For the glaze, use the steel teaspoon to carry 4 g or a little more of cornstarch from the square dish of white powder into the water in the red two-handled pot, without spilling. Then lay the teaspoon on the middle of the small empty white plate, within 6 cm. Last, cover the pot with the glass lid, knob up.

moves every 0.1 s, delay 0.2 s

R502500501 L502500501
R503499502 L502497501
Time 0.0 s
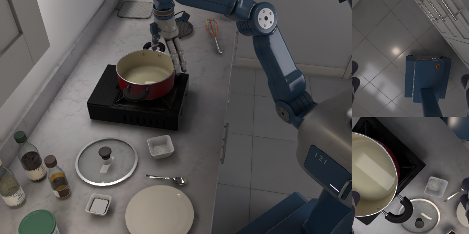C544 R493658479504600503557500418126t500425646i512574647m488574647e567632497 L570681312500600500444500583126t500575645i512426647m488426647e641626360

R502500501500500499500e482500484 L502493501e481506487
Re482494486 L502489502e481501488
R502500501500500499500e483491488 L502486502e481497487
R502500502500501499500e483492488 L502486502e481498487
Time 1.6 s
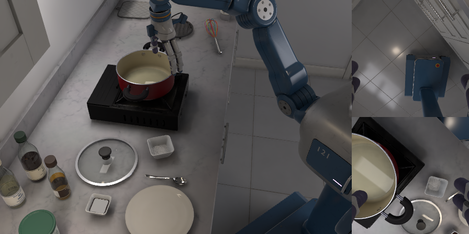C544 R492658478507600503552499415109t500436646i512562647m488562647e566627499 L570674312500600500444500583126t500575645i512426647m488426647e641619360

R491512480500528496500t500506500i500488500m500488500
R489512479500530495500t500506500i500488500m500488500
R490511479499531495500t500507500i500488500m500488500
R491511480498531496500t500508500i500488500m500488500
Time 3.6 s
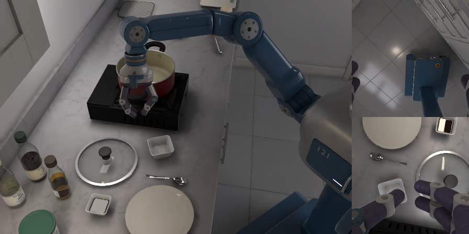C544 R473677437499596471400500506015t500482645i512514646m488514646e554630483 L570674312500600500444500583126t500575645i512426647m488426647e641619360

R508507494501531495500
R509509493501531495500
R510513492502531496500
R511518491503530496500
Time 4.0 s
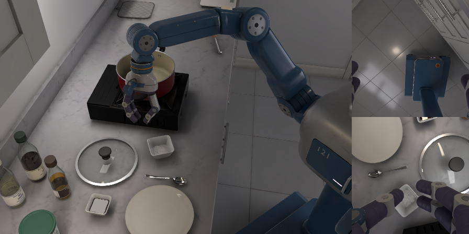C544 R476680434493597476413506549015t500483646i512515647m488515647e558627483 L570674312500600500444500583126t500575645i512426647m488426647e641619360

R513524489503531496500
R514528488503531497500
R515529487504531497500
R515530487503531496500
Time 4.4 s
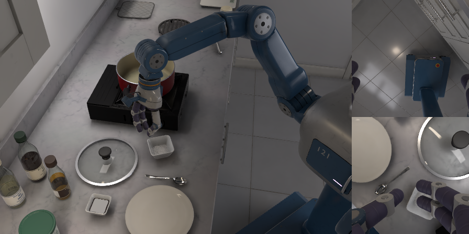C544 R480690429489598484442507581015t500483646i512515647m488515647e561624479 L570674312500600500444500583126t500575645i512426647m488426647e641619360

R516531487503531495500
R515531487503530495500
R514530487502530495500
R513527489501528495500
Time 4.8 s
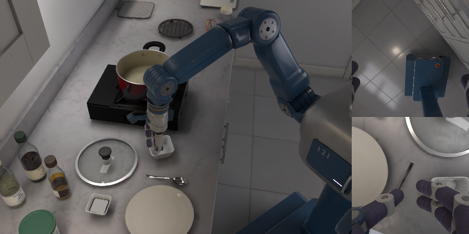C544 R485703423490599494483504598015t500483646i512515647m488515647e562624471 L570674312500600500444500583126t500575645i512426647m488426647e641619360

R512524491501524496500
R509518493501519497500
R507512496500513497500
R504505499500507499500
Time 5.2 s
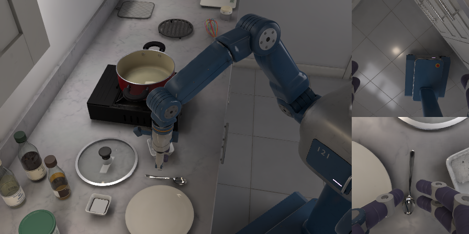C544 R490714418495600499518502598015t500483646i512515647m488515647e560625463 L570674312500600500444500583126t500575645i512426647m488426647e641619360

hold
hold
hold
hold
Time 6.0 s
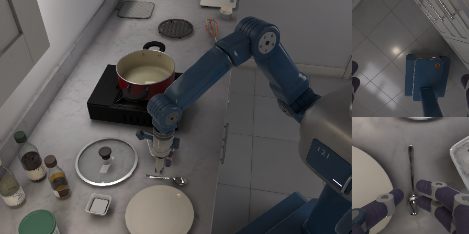C544 R491715418496600499524502597015t500483646i512515647m488515647e560626462 L570674312500600500444500583126t500575645i512426647m488426647e641619360

R501499502
hold
hold
L502498501
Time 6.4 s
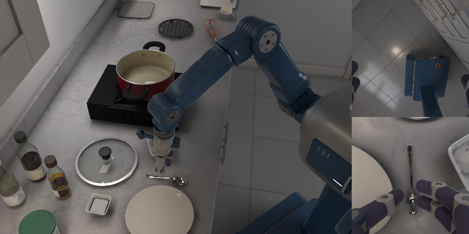C544 R491715418496600499524502597015t500483646i512515647m488515647e560626462 L570674312500600500444500583126t500575645i512426647m488426647e641619360

L502496501
Re484508485 L502494501e480506487
R502500502e483505485 L502492501e480502487
Re482504484 L502490502e480500487
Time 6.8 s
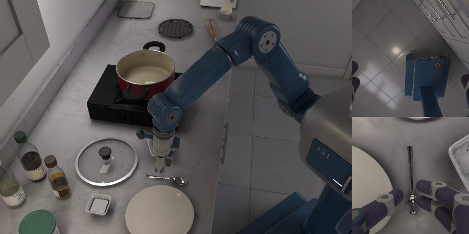C544 R491715418496600499524502597015t500483646i512515647m488515647e560626462 L570673312500600500444500583126t500575645i512426647m488426647e641619360

Re482504484 L502488502e480500487
Re482503484 L502485502e480498487
Re481502484 L502484501e480496486
Re480501483 L502482501e480495486
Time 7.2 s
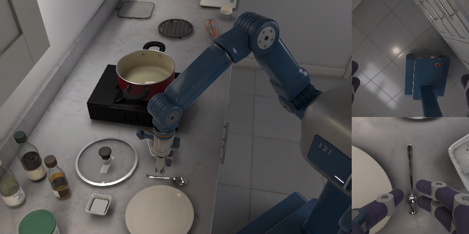C544 R491715418496600499524502597015t500483646i512515647m488515647e558621462 L570668312500600500444500583126t500575645i512426647m488426647e641613360

Re480500483 L502481501e480493486
Re480500482 L502479502e480492486
Re480500482 L502479502e480492486
Re480500482 L502477501e479491486
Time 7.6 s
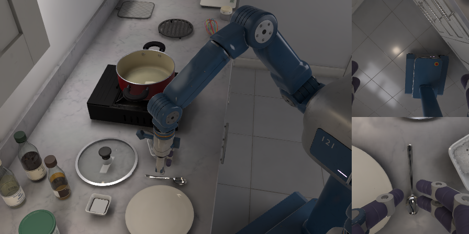C544 R491715418496600499524502597015t500483646i512515647m488515647e556615461 L570661312500600500444500583126t500575645i512426647m488426647e641605361

Re480500482 L502477501e479491486
Re480501482 L502477501e479491486
Re480501482 L502475502e479490486
Re480502482 L502476502e479491486
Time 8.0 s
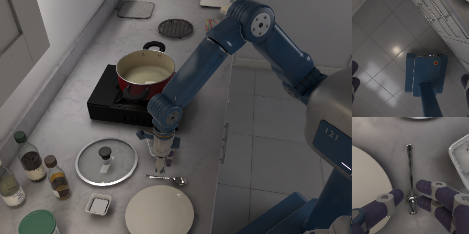C544 R491715418496600499524502597015t500483646i512515647m488515647e552609459 L570651312500600500444500583126t500575645i512426647m488426647e641596361

Re481502482 L502475502e479491486
Re481503482 L502476501e478492485
Re482504482 L502477501e478492485
Re482504482 L502478501e478492485
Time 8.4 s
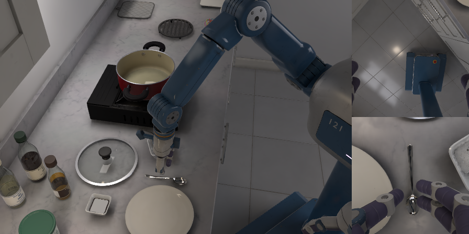C544 R491715418496600499524502597015t500483646i512515647m488515647e550605457 L570642312500600500444500583126t500575645i512426647m488426647e641589361

Re482505482 L503478502e478491485
Re483505482 L503480502e478492485
Re483506482 L502481502e478492485
Re484506482 L502483501e478492485
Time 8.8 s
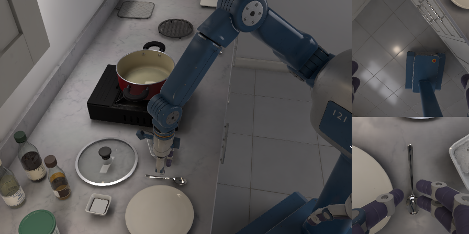C544 R491715418496600499524502597015t500483646i512515647m488515647e545600455 L570632312500600500444500583126t500575645i512426647m488426647e641578361

R502498503500500500500e485507483 L502485501e478494485
Re486509484 L502486501e478498485
Re488511485 L502487502e477502485
Re489513485 L503490502e477505485
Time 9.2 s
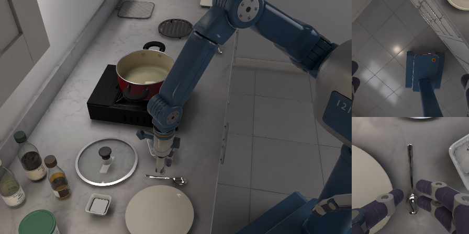C544 R491715418497600499524502597015t500483646i512515647m488515647e543597453 L570627312500600500444500583126t500575645i512426647m488426647e641571361

R501498502 L503492502e478507485
L502494501e477509484
L502496501
hold
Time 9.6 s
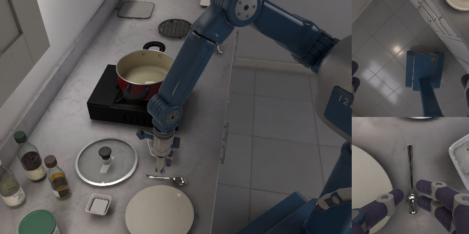C544 R491715418497600499524502597015t500483646i512515647m488515647e541595452 L570623312500600500444500583126t500575645i512426647m488426647e641567361

hold
hold
R502502503
R502507503500501499500
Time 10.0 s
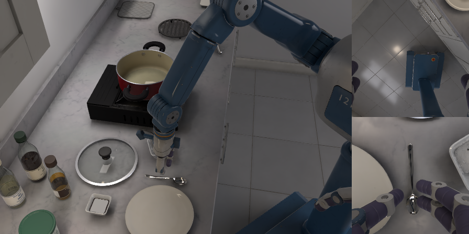C544 R491715418497600499524502597015t500483646i512515647m488515647e541595452 L570623312500600500444500583126t500575645i512426647m488426647e641567361

R502515504501501498500
R502520504
R502521503501500499500
R502519503
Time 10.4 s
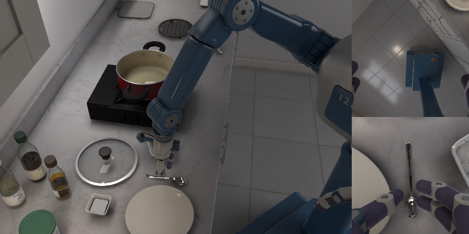C544 R491721418499600499525501597015t500483646i512515647m488515647e539599450 L570623312500600500444500583126t500575645i512426647m488426647e641567361

R502515503
R502511503
R502507502
R502503502
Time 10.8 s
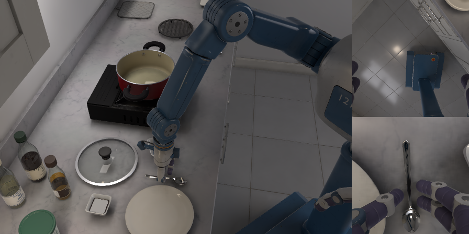C544 R492728418500600500524500597015t500483646i512515647m488515647e537604448 L570623312500600500444500583126t500575645i512426647m488426647e641567361

R501501503
hold
Rt500505500i500495500m500495500
hold
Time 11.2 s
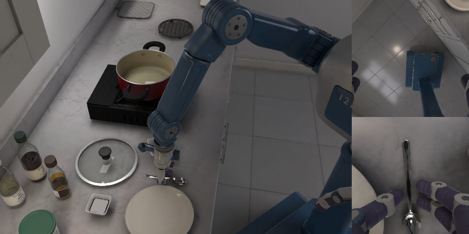C544 R492729418499600500524501597015t500483646i512515647m488515647e537605448 L570623312500600500444500583126t500575645i512426647m488426647e641567361

Rt500505500i500495500m500495500
Rt500505500i500494500m500495500
Rt500505500i500495500m500495500
Rt500503500i500494500m500494500
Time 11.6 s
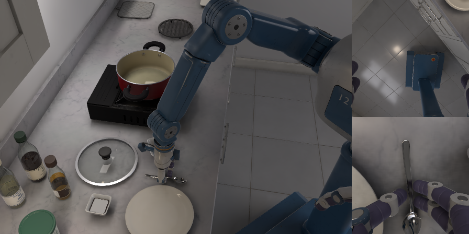C544 R492729419499600499524501597005t500488646i512510647m488510647e537604448 L570623312500600500444500583126t500575645i512426647m488426647e641567361

Rt500503499i500497499m500498499
Rt500503498i500498498
hold
hold
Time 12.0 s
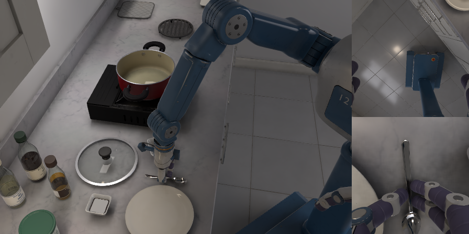C544 R492729419499600499524501597003t500489646i512509647m488509647e537604448 L570623312500600500444500583126t500575645i512426647m488426647e641567361

hold
hold
R503499503501498500500
R504499503501495500500
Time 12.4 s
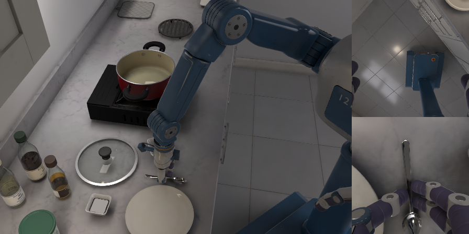C544 R492729418499600499524501597003t500489646i512509647m488509647e537604448 L570623312500600500444500583126t500575645i512426647m488426647e641567361

R505499504500491500500
R507500505500488500500
R508500506500485500500
R509500506501483500500
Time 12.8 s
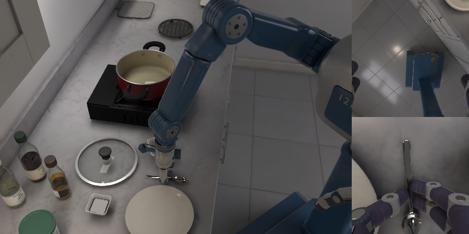C544 R493729419500600500515500599003t500489646i512509647m488509647e537604448 L570623312500600500444500583126t500575645i512426647m488426647e641567361

R509500506501483500500
R509500506500483500500
R510500506500483500500
R510500506501482500500
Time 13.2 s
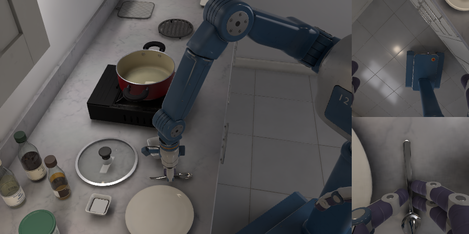C544 R496729420500600500489500599003t500489645i512509647m488509647e537602449 L570623312500600500444500583126t500575645i512426647m488426647e641567361

R509500506501482500500
R509500506501483500500
R509500507500483500500
R509500507500483500500
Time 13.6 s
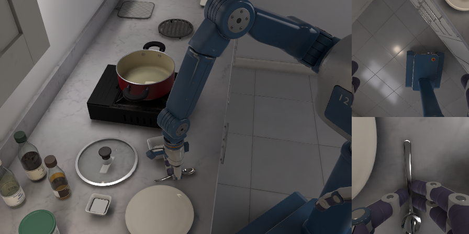C544 R500729421500600500464500593003t500489645i512509647m488509647e538601449 L570623312500600500444500583126t500575645i512426647m488426647e641567361

R509500507501483500500
R510500507501483500500
R509500506501484500500
R508500506501485500500
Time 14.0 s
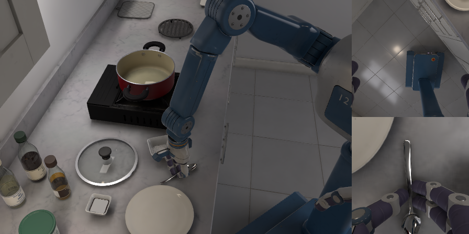C544 R503729423500600500442500581003t500489645i512509647m488509647e539599450 L570623312500600500444500583126t500575645i512426647m488426647e641567361

R506500506500488500500
R505500505500493500500
R503500505501497500500
R502500504501499500500
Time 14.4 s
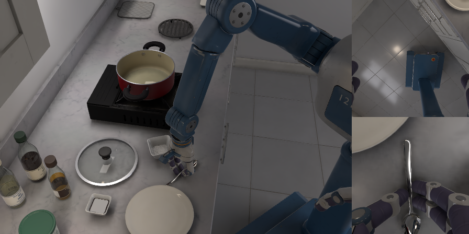C544 R505729424500600500429500571003t500489645i512509647m488509647e539599451 L570623312500600500444500583126t500575645i512426647m488426647e641567361

hold
hold
Rt500502500i500498500
Rt500501500i500499500m500499500
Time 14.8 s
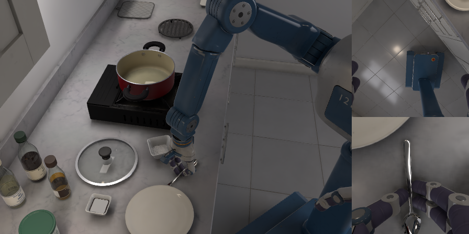C544 R505729424501600500428500570003t500489645i512509647m488509647e539599451 L570623312500600500444500583126t500575645i512426647m488426647e641567361

Rt500499500i500501500m500501500
Rt500496500i500504500m500503500
Rt500494500i500506500m500506500
Rt500492500i500508500m500508500
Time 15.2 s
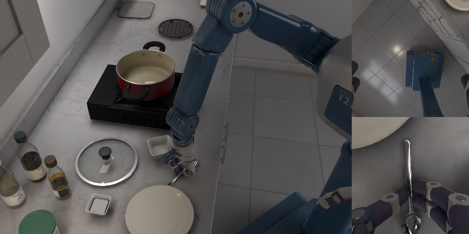C544 R505729424501600500428500570005t500488645i512510647m488510647e539599451 L570623312500600500444500583126t500575645i512426647m488426647e641567361

Rt500492500i500508500m500508500
Rt500494500i500507500m500507500
Rt500496500m500505500
R501496503t500497500
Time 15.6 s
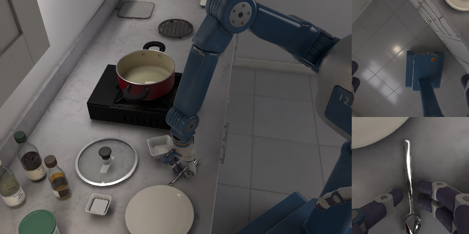C544 R505730424501600500428500570020t500481645i512518646m488518646e539599451 L570623312500600500444500583126t500575645i512426647m488426647e641567361

R500492503t500502500i500499500m500498500
R497484500i500498500
R494477496
R491473492t500501500i500499500m500499500
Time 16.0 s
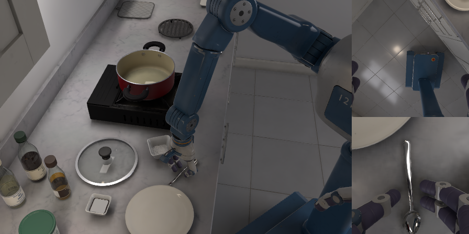C544 R505727423501600500428500570021t500481645i512519646m488518646e540597452 L569623312500600500444500583126t500575645i512426647m488426647e641567361

R488473489500500501500t500501500i500499500m500499500
R490479491
R493485494t500501500
R497493498t500501500m500499500
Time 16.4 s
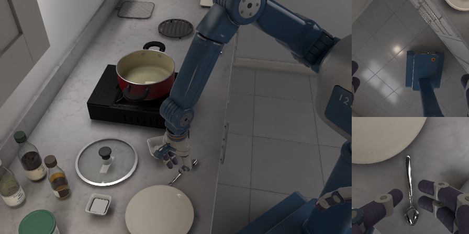C544 R500717419500600500428500570018t500482645i512518646m488517646e543593451 L570623312500600500444500583126t500575645i512426647m488426647e641567361

hold
R501499503t500501500
Rt500499501m500501501
hold
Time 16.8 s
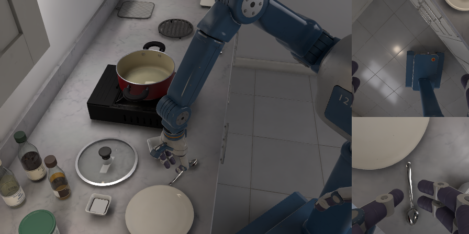C544 R499715418500600500428500570016t500483645i512517646m488516646e544592450 L570623312500600500444500583126t500575645i512426647m488426647e641567361

hold
hold
R501500503
hold
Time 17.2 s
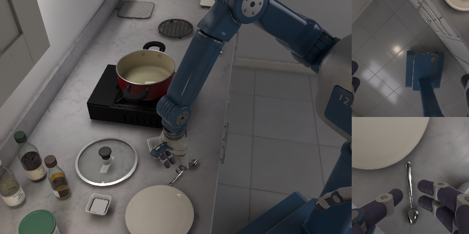C544 R499715418500600500428500570018t500482646i512517646m488517647e544592450 L570623312500600500444500583126t500575645i512426647m488426647e641567361

hold
hold
Rt500497501i500502502m500502501
Rt500485504i500515505m500515503
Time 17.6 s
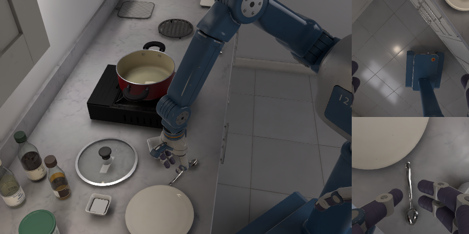C544 R499715418500600500428500570018t500482646i512517646m488517647e544592450 L570623312500600500444500583126t500575645i512426647m488426647e641567361

Rt500467505i500526505m500536504
Rt500460502i500541502m500541501
Rt500465498i500541497m500533498
Rt500473494m500521496
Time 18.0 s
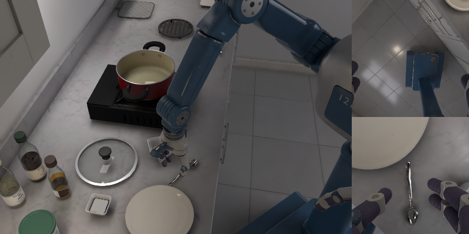C544 R499715418500600500428500570076t500452651i512543652m488548652e544592450 L570623312500600500444500583126t500575645i512426647m488426647e641567361

Ri500516495m500514496
Rm500510497
Rm500507498
hold
